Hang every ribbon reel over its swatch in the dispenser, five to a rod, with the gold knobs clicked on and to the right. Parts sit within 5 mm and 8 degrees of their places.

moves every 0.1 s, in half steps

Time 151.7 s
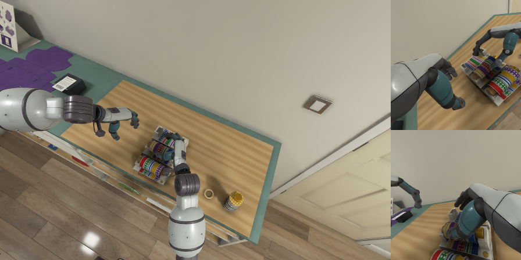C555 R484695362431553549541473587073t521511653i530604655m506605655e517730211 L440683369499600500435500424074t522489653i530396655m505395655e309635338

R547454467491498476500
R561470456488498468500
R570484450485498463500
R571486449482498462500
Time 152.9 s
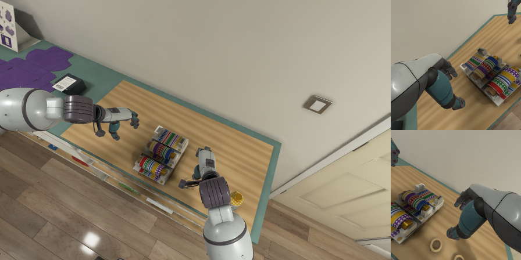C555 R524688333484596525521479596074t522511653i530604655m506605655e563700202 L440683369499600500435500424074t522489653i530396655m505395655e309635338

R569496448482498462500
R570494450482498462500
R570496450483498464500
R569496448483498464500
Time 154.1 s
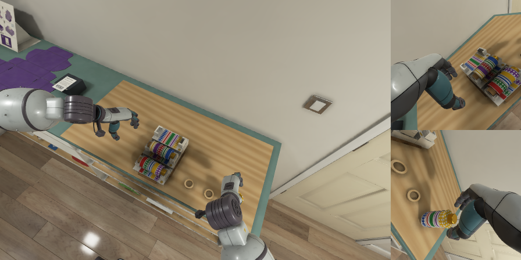C555 R565691304553585496509499600074t522511653i530604655m506605655e581672179 L440683369499600500435500424074t522489653i530396655m505395655e309635338

R503592497
R502572499
R500538500
R498516501
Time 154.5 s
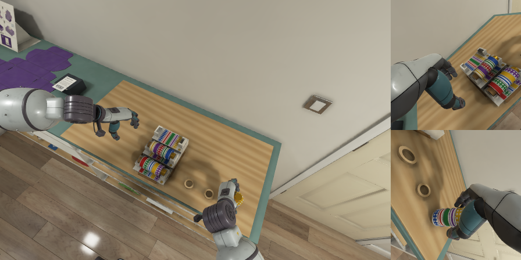C555 R567708303554584495510500600074t522511653i530604655m506605655e578676175 L440683369499600501435500424074t522489653i530396655m505395655e309635338

hold
hold
hold
R500506500t500504500i500497500m500496500
R500514500t500508500i500494500m500493500
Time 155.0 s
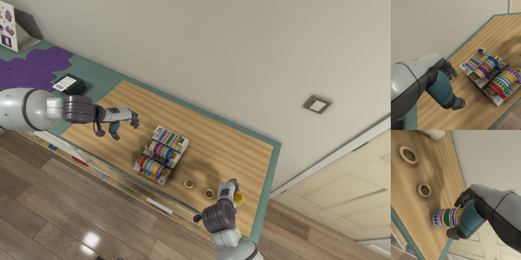C555 R566709303554584495510499600073t522511653i530604655m506604655e578677175 L440683369499600500435500424074t522489653i530396655m505395655e309635338

R499516498t500510500i500491500m500490500
R500514500t500510500i500495500m500495500
R500508500t500503500i500495500m500494500
R500506500t500498500i500499500m500499500
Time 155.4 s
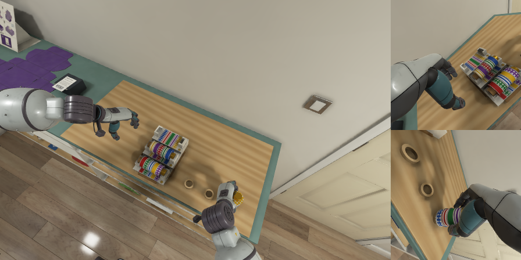C555 R566712303554584495510500600056t521520653i530597655m506596655e577678174 L440683369499600500435500424074t522489653i530396655m505395655e309635338

Rt501517497i500487498m500493498
Rt503537491i500476495m501488497
R500498500t504546486i500470492m501485496
R500492500t504539489i499474493m501487496
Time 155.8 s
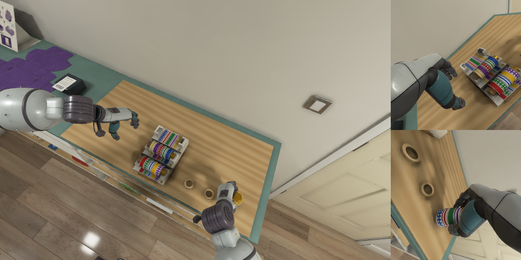C555 R566712303554584495510499600051t521522653i530594655m506594654e577678174 L440683369499600500435500424074t522489653i530396655m505395655e309635338

R500486500t503536491i499475494m500486497
R500484500t503529493i499479495m500488497
R500490500t502523495i499483497m500491498
Rt501517497i499488498m501493498
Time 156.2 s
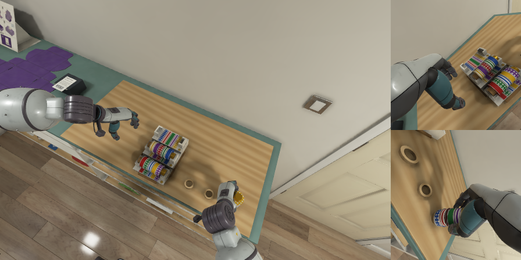C555 R566709303554584495510499600051t522522653i530594654m505593654e578677175 L440683369499600501435500424074t522489653i530396655m505395655e309635338

Rt501512498i499491499m500495499
Rt501510499i500493499m500496499
Rt501509499
R500504500t501514498i500490499m501495499
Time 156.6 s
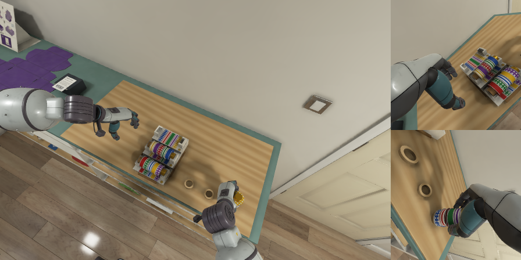C555 R566710303554584495510499600053t522520653i530594655m505593654e578677175 L440683369499600500435500424074t522489653i530396655m505395655e309635338

R500514500t501519497i500488498m501494499
R500516500t501520497i499487498
R500510500
Rt501519497i499488498
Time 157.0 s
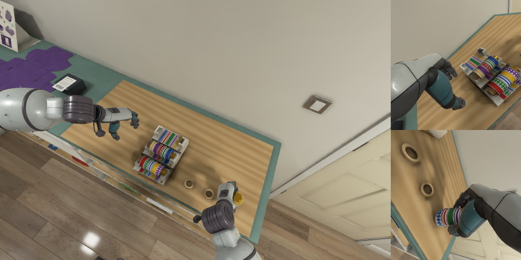C555 R566712303554584495510500600052t522521653i530594655m506593655e577678174 L440683369499600500435500424074t522489653i530396655m505395655e309635338

Rt501518497
hold
Rt501513499i500491499m500495499
R500502500t500504500i500497500m500498500
R500504500t500499500i500501500m500501500
hold
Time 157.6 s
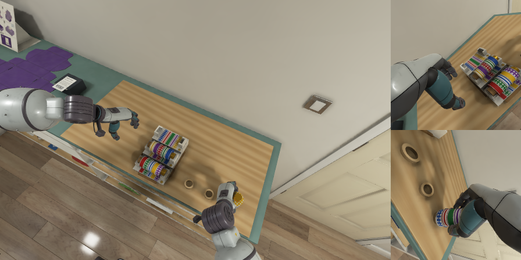C555 R566712303554584495510499600055t521519653i530595655m506594655e577678174 L440683369499600501435500424074t522489653i530396655m505395655e309635338

Ri500501500m500501500
R500498500t501500500i500501500m500501500
R500492500t500497500i500503500m500503500
R500480500t500493500i500507500m500509500
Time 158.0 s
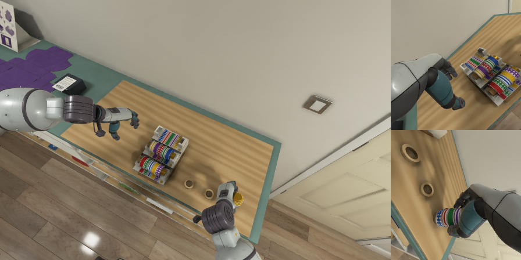C555 R566711303554584495510499600059t522517653i530597655m506596655e577678174 L440683369499600500435500424074t522489653i530396655m505395655e309635338

R500464500t500491500i500509500m500510500
R500440500t500495500
R500422500i500503500
R500414500500500504500
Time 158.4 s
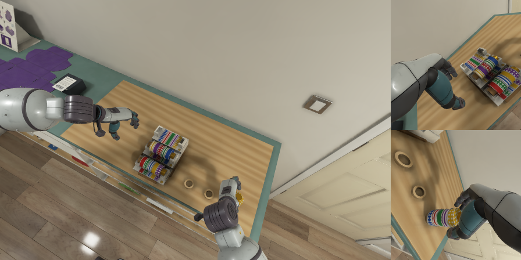C555 R566699303554584496509499600074t522511653i530605655m506605655e579675176 L440683369499600501435500424074t522489653i530396655m505395655e309635338

R502418499500500509500e520464515
R504436500501500517500
R506456499502500523500
R508476498504500531500
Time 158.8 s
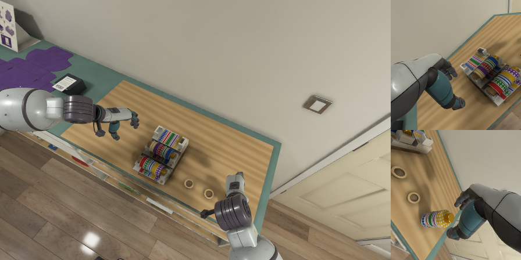C555 R566688303543590496509500600074t522511653i530605655m506605655e583668177 L440683369499600500435500424074t522489653i530396655m505395655e309635338

R508482498503500534500
R510490498503500536500
R508494498504500538500
R510500498504500538500
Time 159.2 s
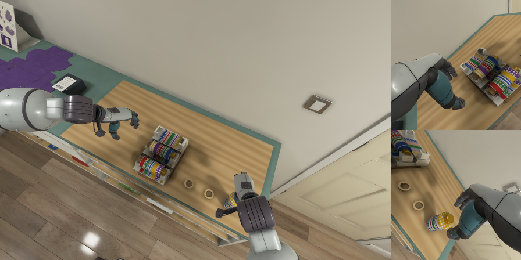C555 R567686303523597498509500600074t522511653i530605655m506605655e584664172 L440683369499600500435500424074t522489653i530396655m505395655e309635338

R508504498503500536500
R506508499503500530500
R504508500503500521500
R503506501502502510500
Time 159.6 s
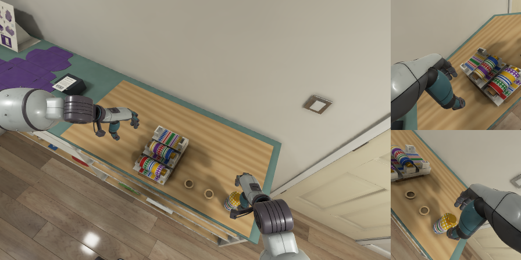C555 R567687303502600500509500600074t522511653i530605655m506605655e583663168 L440683369499600500435500424074t522489653i530396655m505395655e309635338

hold
R500500500501500502500
hold
hold
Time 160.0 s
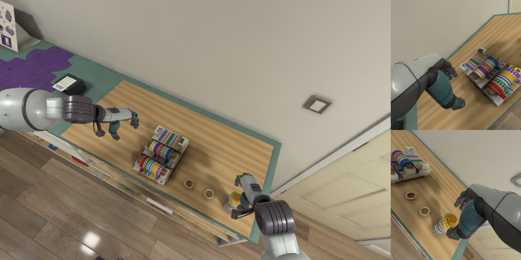C555 R567687303500600501509499600074t522511653i530605655m506605655e582663167 L440683369499600500435500424074t522489653i530396655m505395655e309635338

hold
hold
R500510500t500503500i500499500m500498500
R498518501t500506500i500495500m500494500
R497524499t500509500i500492500m500491500
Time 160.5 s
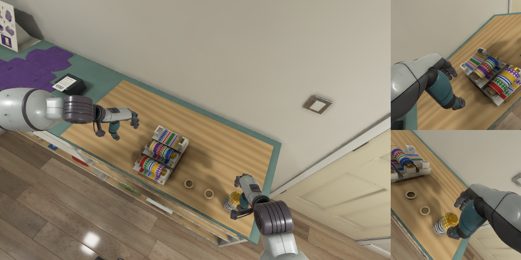C555 R567689303500600501509499600067t522514653i530602655m506602655e582664167 L440683369499600500435500424074t522489653i530396655m505395655e309635338

R498520501t500511500i500490500m500489500
R500516500t500511500i500489500m500489500
R500514500t500510500i500489500m500489500
R500510500t500509500i500488500m500489500
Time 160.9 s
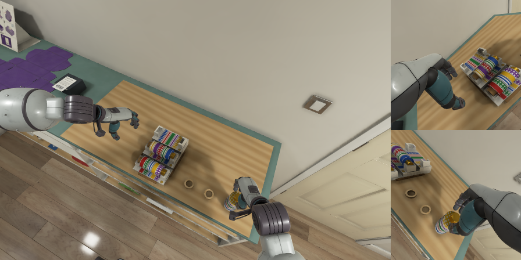C555 R567693303500600501509499600041t522527653i530588655m506588655e581665166 L440683369499600500435500424074t522489653i530396655m505395655e309635338

R500508500t500509500i500494500m500494500
Rt500508500i500494500m500494500
Rt499503500i500496500
Rt500499500i500498500m500499500
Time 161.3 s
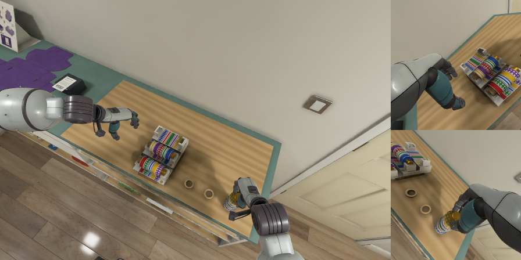C555 R567693303500600501509499600027t522534654i530581655m506581655e581666166 L440683369499600500435500424074t522489653i530396655m505395655e309635338

Rt500507498i500494498m500497498
Rt501514496i500491497m500495498
Rt501508498i500495499m500497499
Rt501510497i500494498m500497499
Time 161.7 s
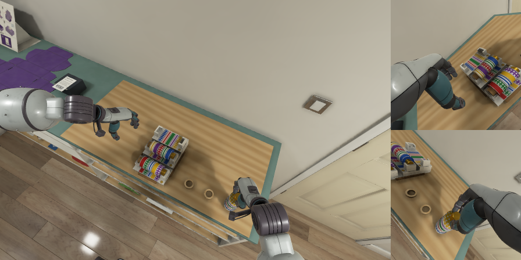C555 R567693303500600501509499600024t522535653i530580654m505580654e581666166 L440683369499600500435500424074t522489653i530396655m505395655e309635338

Rt501511497i499492498m500496499
Rt501512497
R500498500i499491497
R500488500t501513497m501496498
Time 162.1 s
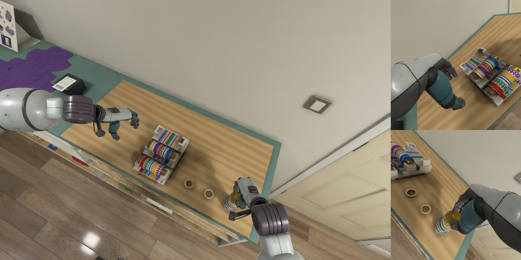C555 R567693303500600501509499600023t521536652i530579654m505579654e581666166 L440683369499600500435500424074t522489653i530396655m505395655e309635338

R500478500
R500468500t501512497i500492498
R500462500
R500456500
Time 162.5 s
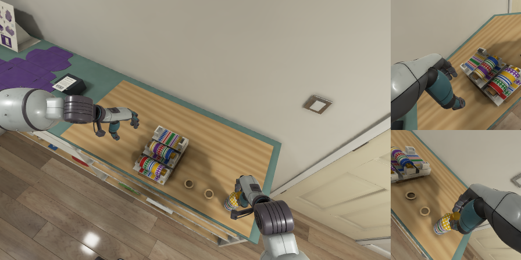C555 R567688303500600501509499600023t521535653i530579654m506579654e582663167 L440683369499600500435500424074t522489653i530396655m505395655e309635338

R500456500
R500470500
hold
R500500500
hold
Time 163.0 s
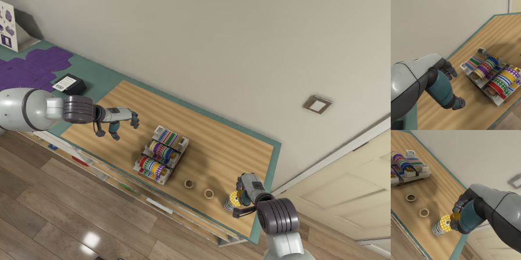C555 R567682303500600501509499600023t521535653i530579654m506579654e584661169 L440683369499600500435500424074t522489653i530396655m505395655e309635338

hold
R500516500
R499530498
R499542498
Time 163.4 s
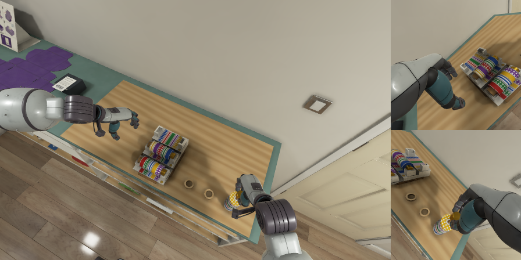C555 R567685303500600501509499600023t521535653i530579654m506579654e583662168 L440683369499600500435500424074t522489653i530396655m505395655e309635338

R499538498502500499500
R499532498
R499522498
R500516500
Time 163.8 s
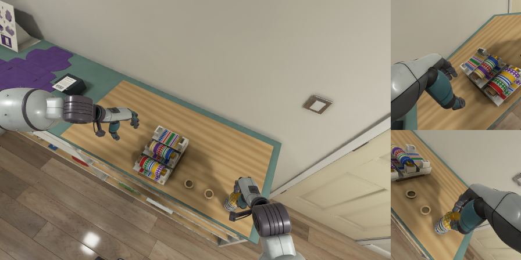C555 R567691303500600502509498600023t521535653i530579654m506579654e582664166 L440683369499600501435500424074t522489653i530396655m505395655e309635338

R500516500
R500512500
hold
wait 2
R500502500t501506499i500496499m500498500
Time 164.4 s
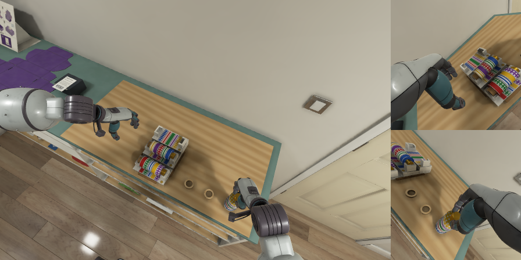C555 R567693303500600502509498600023t521535653i530579654m506579654e581665165 L440683369499600500435500424074t522489653i530396655m505395655e309635338

R500504500t500499500i500499500m500499500
Ri500501500m500501500
hold
Rt500500499i500501500m500502500
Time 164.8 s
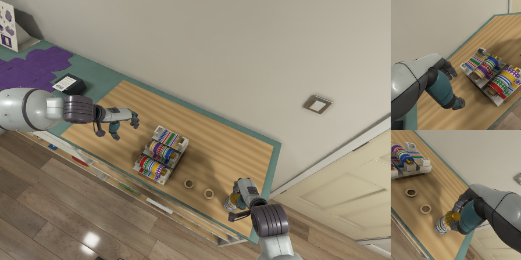C555 R567694303500600502509498600027t521533653i530581654m506580654e581665165 L440683369499600500435500424074t522489653i530396655m505395655e309635338

R500496500t500499500i500501500
R500480500t500495500i500506500m500506500
R499464503t500492501i500509500m500508500
R501464513t500494500
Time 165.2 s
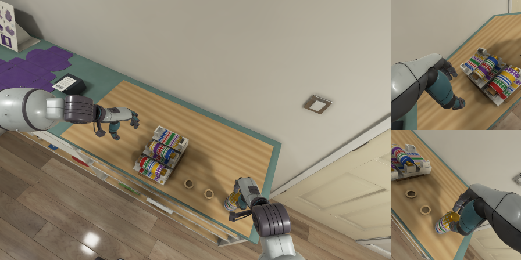C555 R567690303500600502509498600036t521529653i530586654m506586654e582664166 L440683369499600501435500424074t522489653i530396655m505395655e309635338

R505476524t500496500m500504500
R509492538498500501500t500499500
R509504544m500501500
R507518534
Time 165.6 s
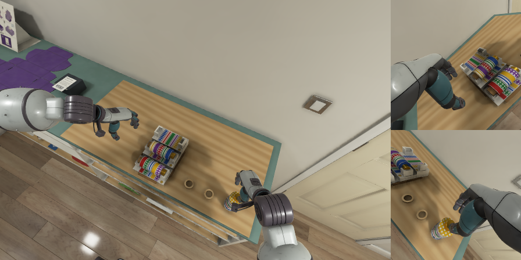C555 R568687309500600501509499600044t521526653i530590654m506590654e583667175 L440683369499600501435500424074t522489653i530396655m505395655e309635338

R503526516
R501528502
R499534498500500500500
R500534500
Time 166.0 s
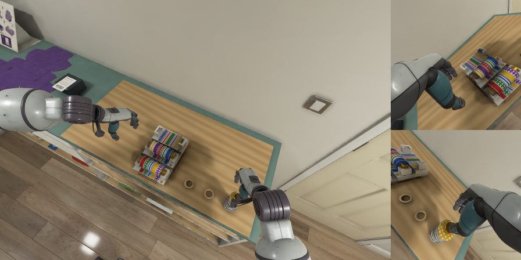C555 R568690311500600500509500600043t521527652i530590654m506590654e582669177 L440682368499600501435500424074t522489653i530396655m505395655e309634338

hold
Rt500498501
hold
Rt501498502
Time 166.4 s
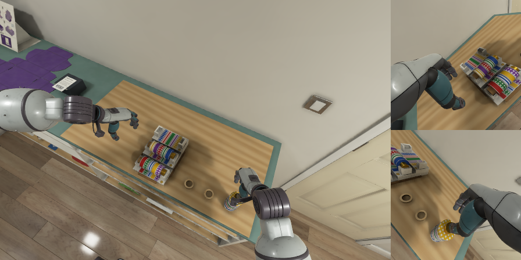C555 R568690311500600498509502600043t521527652i530590654m506590654e582669178 L440683369499600500435500424074t522489653i530396655m505395655e309635338

R503532501
R503536501t501498502
hold
R503538501
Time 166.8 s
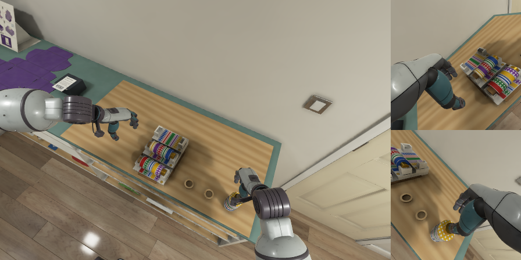C555 R568690311500600498509502600044t521525653i530590654m506590654e582669178 L440683369499600501435500424074t522489653i530396655m505395655e309635338

R503538503
hold
hold
R503516501t501497501i500502500m500503500
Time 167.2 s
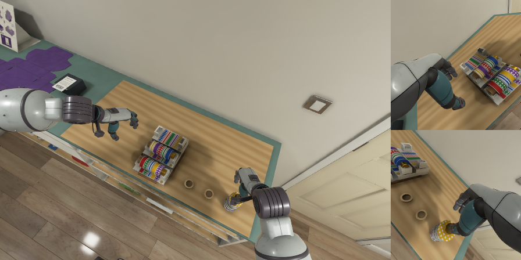C555 R568690311500600497509503600045t521525653i530590654m506590654e582669179 L440683369499600501435500424074t522489653i530396655m505395655e309635338

R503494501t501493501i500506500m500506500
R503478501509500496500t502489500i500509500m500509500
R499464498507500490500t501487499i500511500m500510500
R493464490502500481500t500491499i500509500m500509500
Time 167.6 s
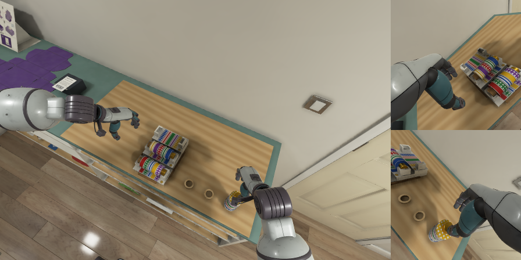C555 R569687311501600499509501600060t522517654i530597654m506597654e583668178 L441683369499600500435500424074t522489653i530396655m505395655e309635338

R490474487500500476500t499496499
R489490485496500469500t499500500
R491502484497500464500
R491510484496500462500
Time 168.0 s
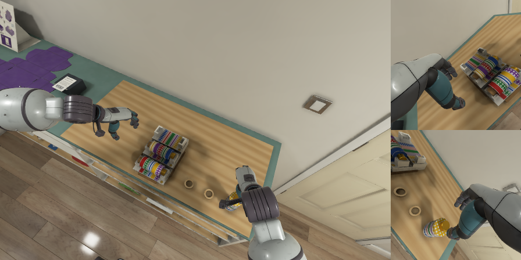C555 R568683308523597498510499600073t522511653i530604654m506604654e584665179 L440682369499600501435500424074t522489653i530396655m505395655e309634338

R490514483497500464500
R488518484497500464500
R488528484496500467500
R491544486496500473500
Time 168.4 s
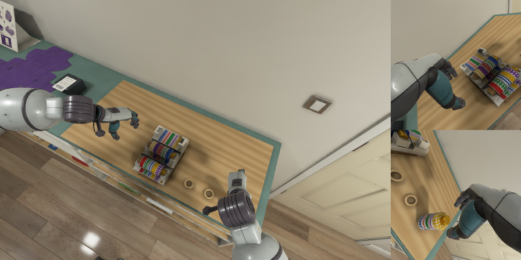C555 R567686305546589496510499600073t521511653i530604654m506604654e584666179 L440682369499600501435500424074t522489653i530396655m505395655e309634338

R496560491498500481500
R497582495499500487500
R498594496
R499584498
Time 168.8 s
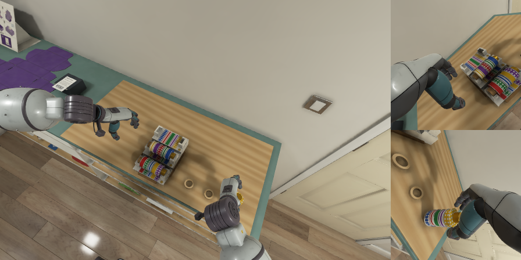C555 R566700303554584495510499600073t521511653i530604654m506604654e581671177 L440682369499600501435500424074t522489653i530396655m505395655e309635338

R500562500
R498534501
hold
hold
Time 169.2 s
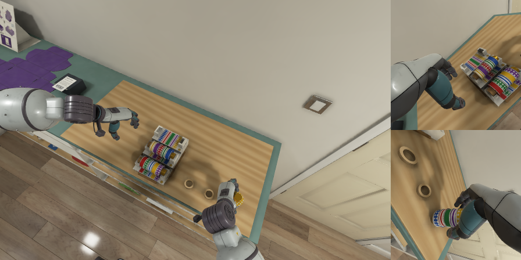C555 R566709303554584496510499600073t521511653i530604654m506604654e579674175 L440682369499600501435500424074t522489653i530396655m505395655e309634338

hold
R502508499t500503500i500496500m500497500
R502514499t500507500i500493500m500493500
R500518500t500510500i500490500m500490500
